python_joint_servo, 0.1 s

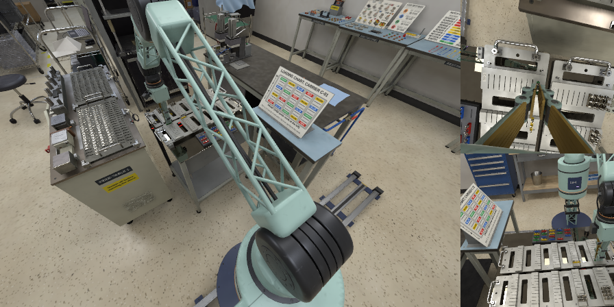R joints 0 60 71 0 49 86, 998 8 73, 0 0 -100, 100 7 0, 6. Torso joints 147. Camera 43 167 795, 53 -36 -77, -56 -83 0
arm.servo_j([-0.008, 1.044, 1.243, 0.001, 0.857, 1.507])
arm.gripper.move(0.006)
torso.move(0.147)

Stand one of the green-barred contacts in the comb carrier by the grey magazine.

arm.servo_j([-0.008, 1.044, 1.251, 0.001, 0.847, 1.506])
arm.gripper.move(0.000)
